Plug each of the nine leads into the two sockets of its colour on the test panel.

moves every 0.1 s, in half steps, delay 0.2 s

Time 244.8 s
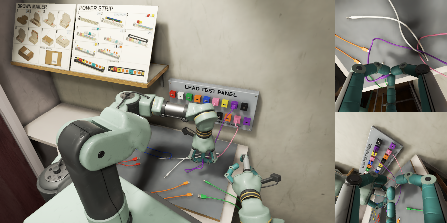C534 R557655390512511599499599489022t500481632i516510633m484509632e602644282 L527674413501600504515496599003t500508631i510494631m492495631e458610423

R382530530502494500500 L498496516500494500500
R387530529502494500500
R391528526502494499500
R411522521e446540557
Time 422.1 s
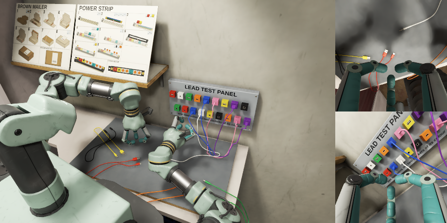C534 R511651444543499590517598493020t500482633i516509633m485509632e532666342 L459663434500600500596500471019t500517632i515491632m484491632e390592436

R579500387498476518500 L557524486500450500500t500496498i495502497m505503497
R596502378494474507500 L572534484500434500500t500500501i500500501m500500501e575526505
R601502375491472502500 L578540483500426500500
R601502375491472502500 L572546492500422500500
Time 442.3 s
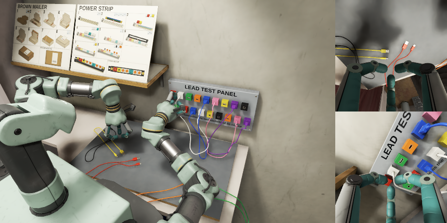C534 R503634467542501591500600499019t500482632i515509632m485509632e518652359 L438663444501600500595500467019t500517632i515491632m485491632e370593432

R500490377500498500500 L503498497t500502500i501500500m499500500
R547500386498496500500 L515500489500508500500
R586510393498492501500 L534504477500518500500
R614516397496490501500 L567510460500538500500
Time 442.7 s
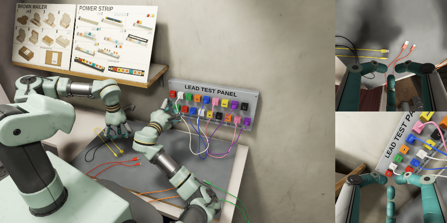C534 R499632448541501591500600499019t500482632i515509632m485509632e519662353 L438664444501600500595500467020t500518632i515491632m485491632e370593432

R626518398496490501500 L596516442502554500500
R628520398496490501500 L617520429502568500500
R628518400496490501500 L627522421500576500500
R628518400496488501500 L630526419500578500500
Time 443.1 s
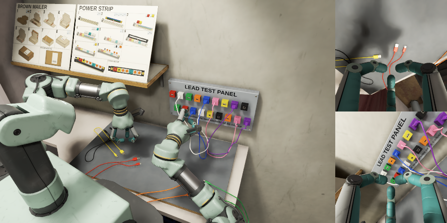C534 R513635434537503593499600497019t500482632i515509632m485509632e536667337 L446665439500600500588500453021t500519632i516491632m484491632e378593434

R628518400496488501500 L630528419500578500500
R628520400496490501500 L627534421500578500500
R628520400496490501500 L627536423500576500500
R627520402496490501500 L627544423500578500500
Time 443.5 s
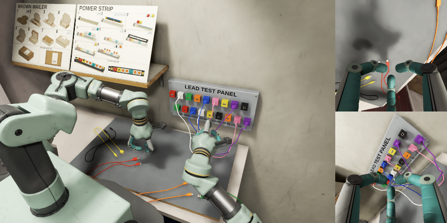C534 R536639417530506595499600494019t500482632i515509632m485509632e556663313 L470670426500600501557501418021t500519632i516491632m484491632e399593436

R627520402496488501500 L627546423500576498500
R627520402495488503500 L624548424499568498500
R627518402496488501500 L617544429499556498500
R623520403494490501500 L596536442500538498500
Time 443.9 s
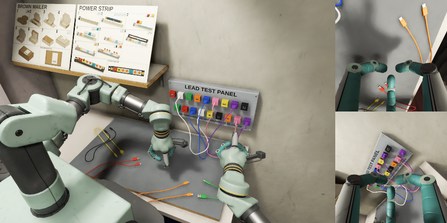C534 R557643402525508596499600492019t500482632i515509632m485509632e568652285 L490677414500600501518501402021t500519632i516491632m484491632e423596433

R615518410496490501500 L570526457500522498500
R593514425496492501500 L538514476
R566510445
R536502467498496500500 L503500497
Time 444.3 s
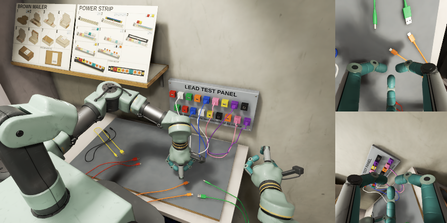C534 R575646389520511597498599490019t500482632i515509632m485509632e570638261 L505683405500600500497500400021t500519632i516491632m484491632e441601426

R516500485
hold
hold
hold
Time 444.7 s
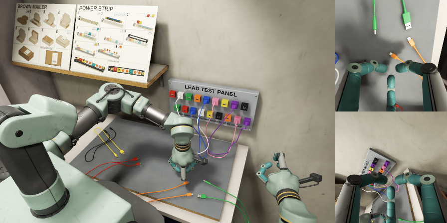C534 R584647382517512598498599488019t500482632i515509632m485509632e570633254 L507684404500600500496500400021t500519632i516491632m484491632e443602425

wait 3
R494498501 L494498501
R493498503
hold
L496498501
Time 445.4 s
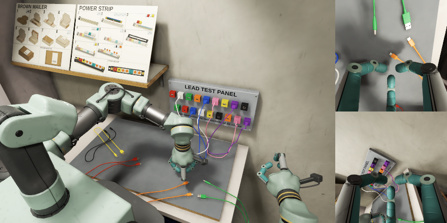C534 R584648382517512598498599488019t500482632i515509632m485509632e570633254 L507684404500600500496500400021t500519632i516491632m484491632e443602425

hold
hold
L498500500500502500500
L503508495500504500500
L510522490500506500500
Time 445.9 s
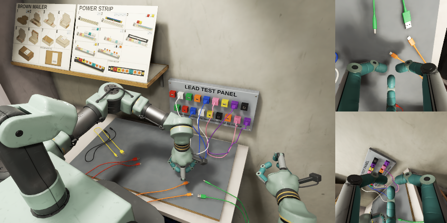C534 R584648382517512598498599488019t500482632i515509632m485509632e570633254 L507684404500600500496500400021t500519632i516491632m484491632e443602425

L520538486500510500500
L524550483500512502500
L520550486500510502500
L510544490500508500500
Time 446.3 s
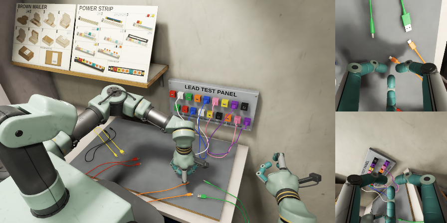C534 R584648382517512598498599488019t500482632i515509632m485509632e570633254 L509688403500600500492500400021t500519632i516491632m484491632e445604424

L503530497
L499518498
hold
hold
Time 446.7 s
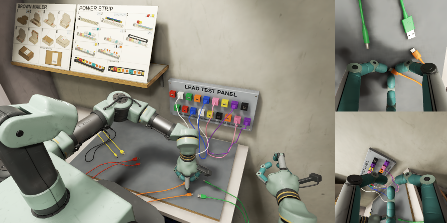C534 R584648382517512598498599488019t500482632i515509632m485509632e570633254 L511695402499600500488500401021t500519632i516491632m484491632e449610422

Li501499501m500500501
Lt500495501i496502501m504502501
hold
hold
L496504499t500496500i496503500m504502500
